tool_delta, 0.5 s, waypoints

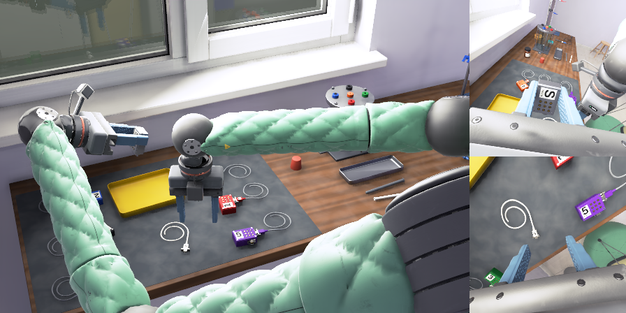R -80 854 981, 1 100 -1, 100 -1 -4, 60. L -209 704 1072, 83 36 43, 48 -5 -88, 34. Camera 951, 0 58 82, 100 0 0

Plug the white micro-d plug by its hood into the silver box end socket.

R500474546501501501500 L512493497504508493466
